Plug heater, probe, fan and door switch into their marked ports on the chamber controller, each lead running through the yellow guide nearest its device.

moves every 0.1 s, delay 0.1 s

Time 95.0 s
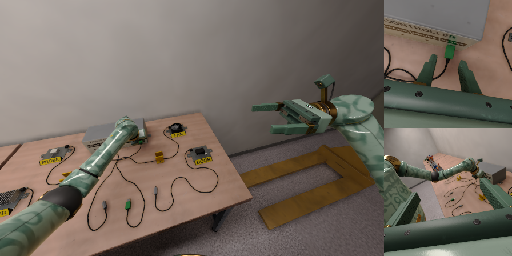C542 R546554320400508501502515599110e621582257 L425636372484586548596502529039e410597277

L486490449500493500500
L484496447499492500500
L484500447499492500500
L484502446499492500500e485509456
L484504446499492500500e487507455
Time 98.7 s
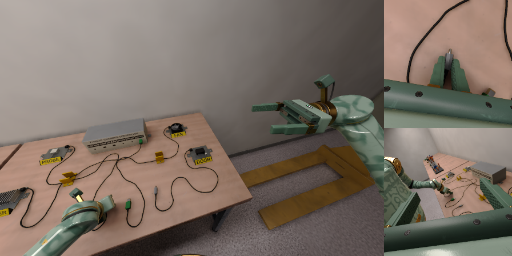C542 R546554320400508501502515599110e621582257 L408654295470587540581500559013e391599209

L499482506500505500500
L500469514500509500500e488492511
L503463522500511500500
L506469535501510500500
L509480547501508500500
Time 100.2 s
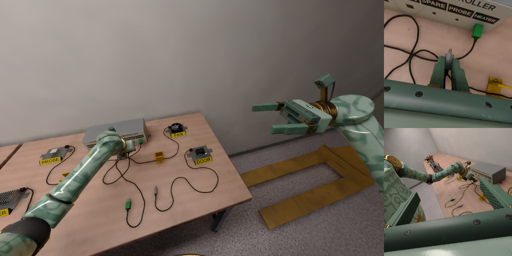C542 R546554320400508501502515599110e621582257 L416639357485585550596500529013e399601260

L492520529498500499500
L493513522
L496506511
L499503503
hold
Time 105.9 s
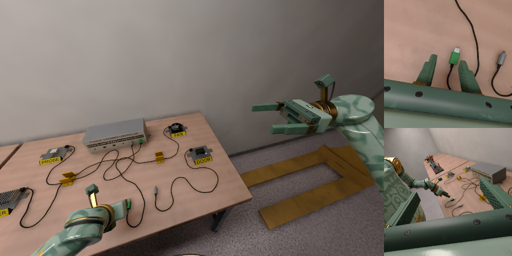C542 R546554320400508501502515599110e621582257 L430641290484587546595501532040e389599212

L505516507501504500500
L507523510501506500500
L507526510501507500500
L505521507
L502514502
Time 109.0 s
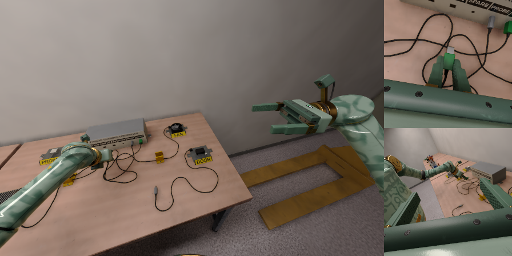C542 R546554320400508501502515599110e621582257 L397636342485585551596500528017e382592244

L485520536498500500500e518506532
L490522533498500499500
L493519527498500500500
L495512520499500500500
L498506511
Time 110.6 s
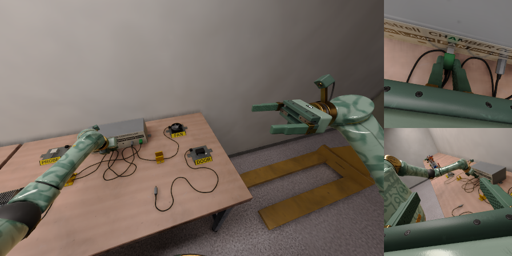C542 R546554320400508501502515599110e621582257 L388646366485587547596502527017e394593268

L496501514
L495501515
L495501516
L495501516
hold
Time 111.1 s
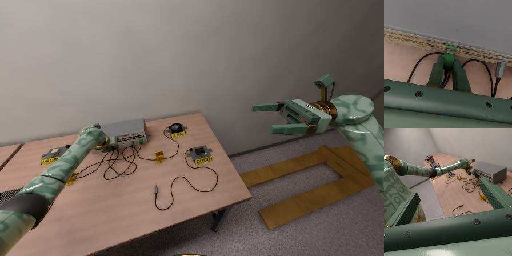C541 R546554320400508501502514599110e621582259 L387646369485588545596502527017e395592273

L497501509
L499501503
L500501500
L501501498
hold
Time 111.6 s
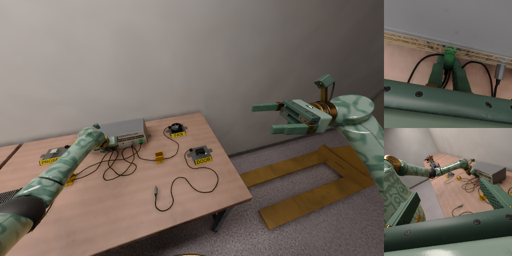C542 R546554320400508501502515599110e621582257 L388646368485587547596502527017e395592270

hold
L502500498500500500523
hold
hold
hold
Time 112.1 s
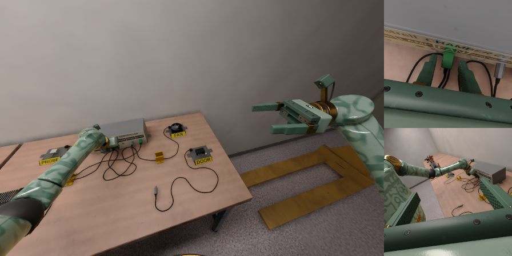C542 R546554320400508501502515599110e621582257 L388646367484587547596502528040e394593269

L499499499
L501492495
L503483490
L508471482
L514465475e485499480
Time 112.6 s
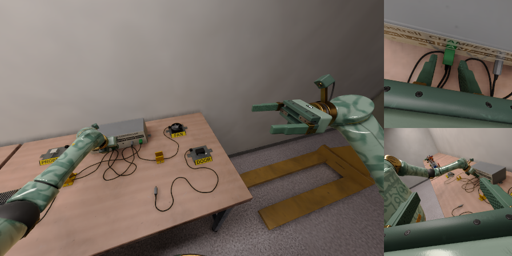C542 R546554320400508501502515599110e621582257 L389643365484587547596502528040e392592266

L525471470500501499500e489502478
L536482468
L543491467500502500500
L546497467499502500500
L548501467499502499500
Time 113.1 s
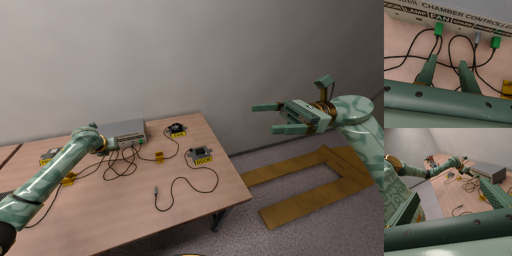C542 R546554320400508501502515599110e621582257 L403631350485586548596502526040e387594256

L548503467499502499500e510516488
L547504466e514518488
L547506466499502499500e516518488
L546507466e518517488
L545510465499502500500e520519487
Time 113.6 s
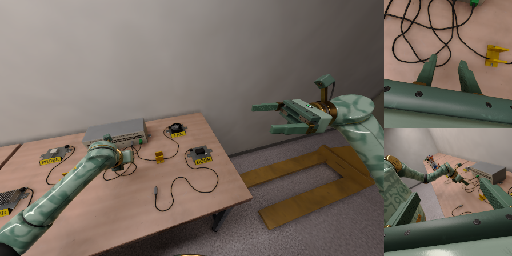C542 R546554320400508501502515599110e621582257 L427632333488587548597501523040e392601249

L544512465499502500500e522519486
L543514465e524519484
L541514466499501499500e524517483
L538514468499502499500
L530512475
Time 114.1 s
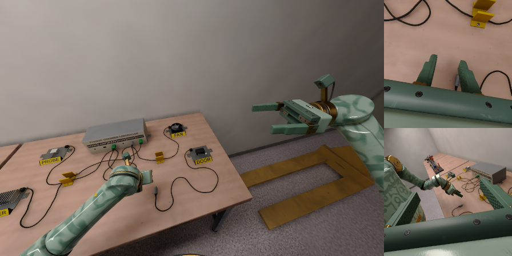C542 R546554320400508501502515599110e621582257 L449638315490587548598500520040e404610242

L520509483
L510504491
hold
hold
hold
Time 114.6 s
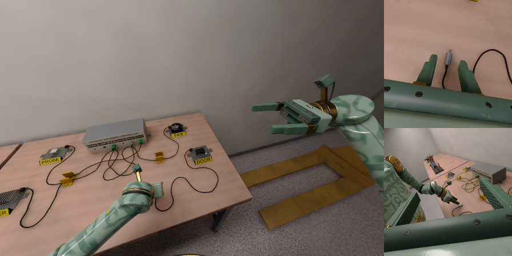C542 R546554320400508501502515599110e621582257 L459641307491587548598500519040e409613238

hold
L500508501
L501516503501500500500
L501523505
L501526505501500500500
L501522503
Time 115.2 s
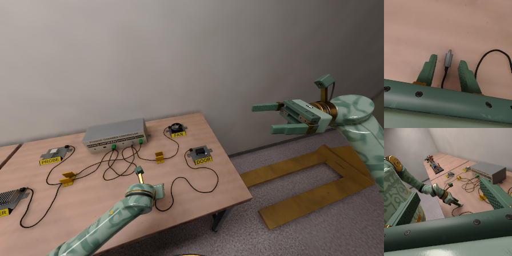C542 R546554320400508501502515599110e621582257 L459647309491587548598500519040e408613238

L501514501
L500507500
L500503499
L500503499500501500460
hold
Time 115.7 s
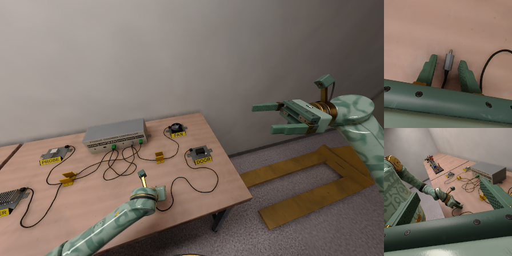C542 R546554320400508501502515599110e621582257 L459654310490587549598500519039e407612239

hold
hold
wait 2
L499494503501500500500
L500484507503499500500
L506475519507498500500
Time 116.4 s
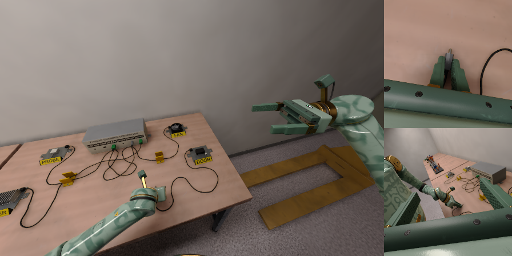C542 R546554320400508501502515599110e621582257 L459653310491586550598500518013e406612239

L514473529510496501500
L522480540512494501500
L528488546513493500500
L531493548514492500500
L530493548514492500500
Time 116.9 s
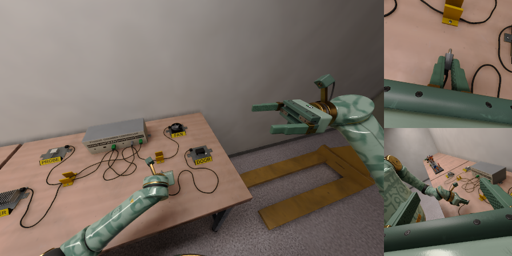C542 R546554320400508501502515599110e621582257 L467643326485577563597498526013e418615249

L526494550515492501500
L519495553515492501500
L508497555515492500500
L496498553515493500500
L480499543513495501500
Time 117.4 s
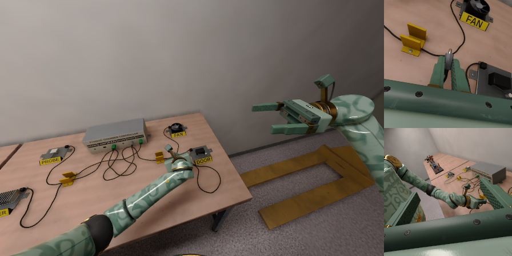C542 R546554320400508501502515599110e621582257 L478640353473558577592491539013e435611266

L466499530510497502500
L456500512505500503500
L453500497502502503500
L453500488500503504500
L454499486499503504500
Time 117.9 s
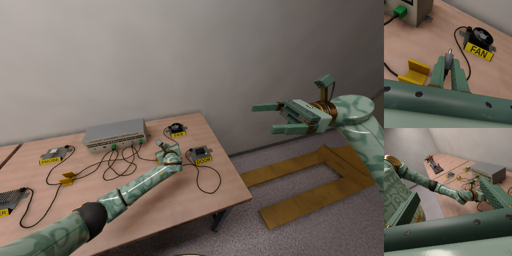C542 R546554320400508501502515599110e621582257 L462640365468546583591489541013e426607270

L455499487498503504500
L455501488497503503500e456487487
L454503488492504501500
L455505488486505498500
L455506489483506497500
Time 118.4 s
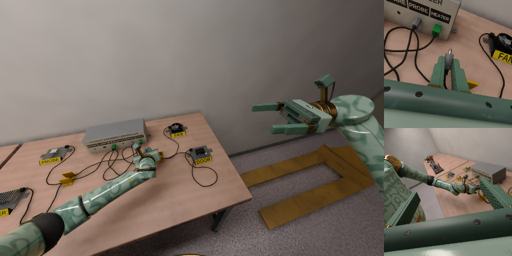C542 R546554320400508501502515599110e621582257 L438641359471549582593495535013e403602263

L455506489483505497500
L451504489485504498500
L447502489488503498500
L445501490491501498500
L445500491493500498500
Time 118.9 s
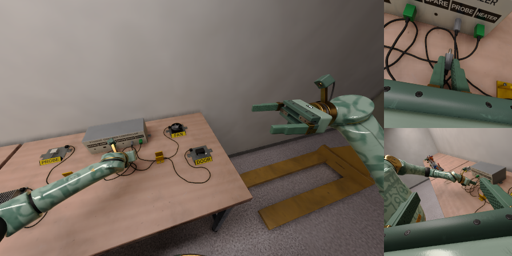C542 R546554320400508501502515599110e621582257 L413644353480571568596500528013e382587258

L445499491493500498500
L445499491493500498500
L446500492494500498500
L447501496494500499500
L453502505493500499500
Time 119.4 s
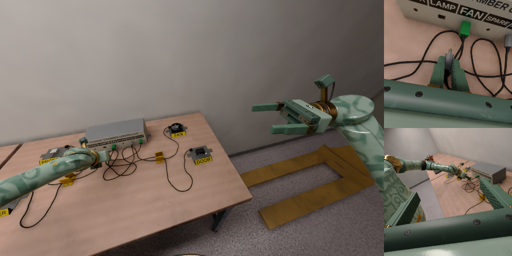C542 R546554320400508501502515599110e621582257 L384644348483580558596500528013e371572253

L462503513492500498500
L474503517493500498500
L482503515495500499500
L492502509
hold
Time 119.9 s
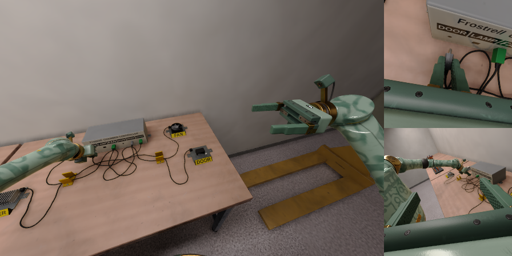C542 R546554320400508501502515599110e621582257 L366646354486586548596500528013e374571260

hold
L500499499
hold
hold
L498500503499500501500
L496501506
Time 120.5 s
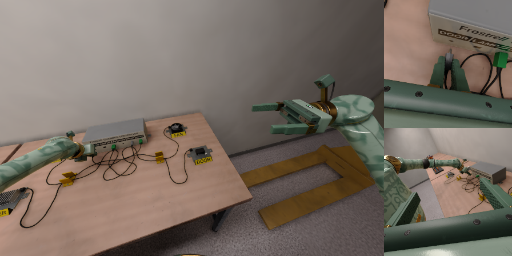C542 R546554320400508501502515599110e621582257 L366646355485587548596500528013e374572261

L496501508
L497500509
L497499509
L497499509
L496500511
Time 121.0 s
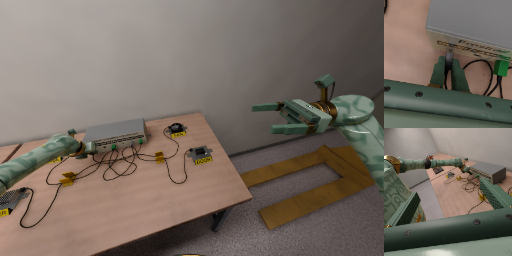C542 R546554320400508501502515599110e621582257 L364646358485587547596501528013e377573265

L495500514
L495501515
L494501516
L494501516
hold
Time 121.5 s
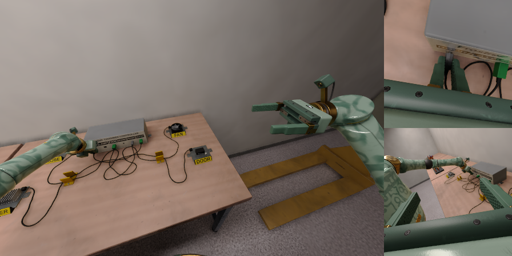C541 R546554320400508501502514599110e620582258 L363646361486588545596502528013e379574270

L497501508
L499501503
L500501500503500501500
L501500498
L501500498
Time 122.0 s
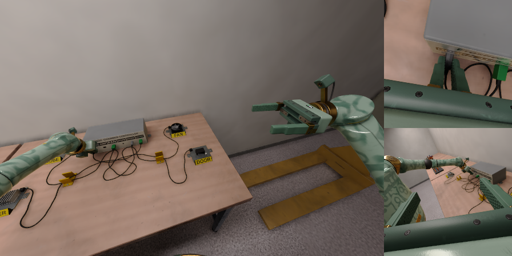C542 R546554320400508501502515599110e621582257 L363646360485587546596502528013e378574267

hold
hold
L501500498500500500527
hold
hold
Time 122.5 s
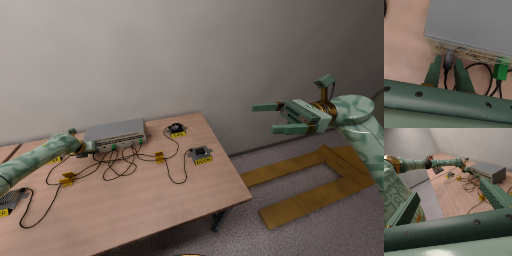C542 R546554320400508501502515599110e621582257 L364646360484587547596502528038e378574266

hold
L501496498
L502489494
L504479488
L507470482
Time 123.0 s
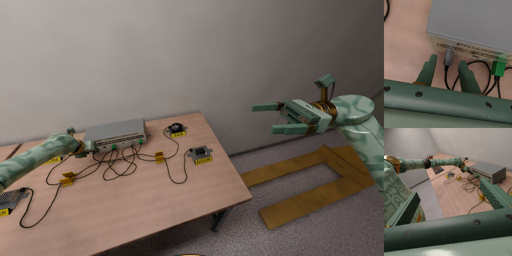C542 R546554320400508501502515599110e621582257 L364643358484587547596502528040e376572264

L513465478502500500500
L520465475504501501500
L528468474506501501500
L534472473507500501500
L538476473508500501500
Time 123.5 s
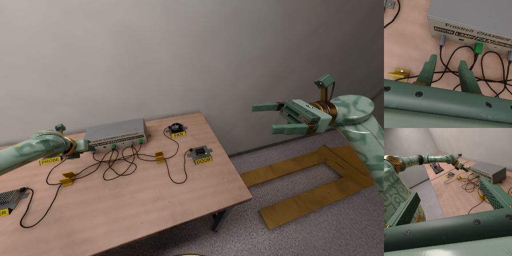C542 R546554320400508501502515599110e621582257 L374627346483583553596502528040e367560251

L538478474508500501500
L538478475508500501500
L536479476508500502500
L531482479507500502500
L523487484505500501500
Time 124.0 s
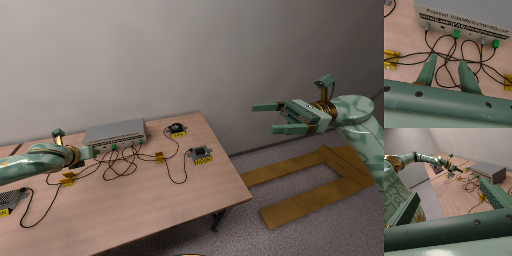C542 R546554320400508501502515599110e621582257 L392616333480574564596501529040e363550243

L513492491503500500500
hold
hold
L501500500
hold
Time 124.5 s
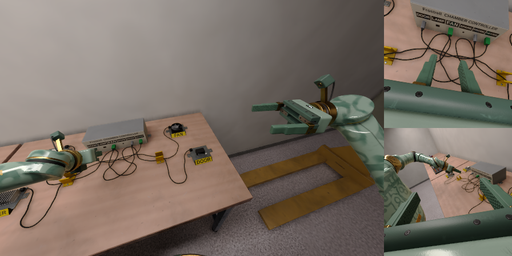C542 R546554320400508501502515599110e621582257 L397613330480571567596500529040e363549242

hold
hold
hold
hold
hold
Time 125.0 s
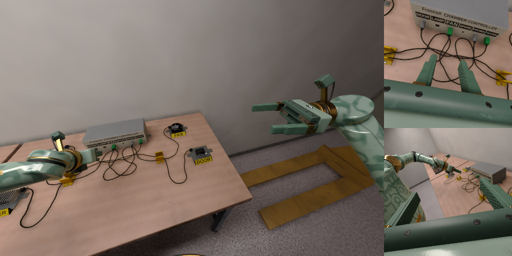C542 R546554320400508501502515599110e621582257 L397613330480571567596500529040e363549242

hold
hold
hold
hold
hold
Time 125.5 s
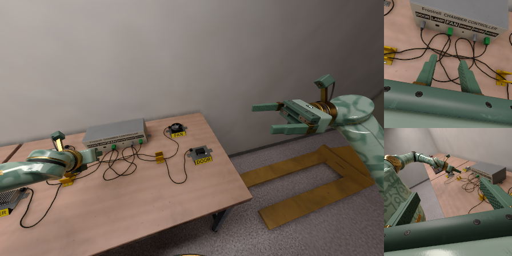C542 R546554320400508501502515599110e621582257 L397613330480571567596500529040e363549242

done
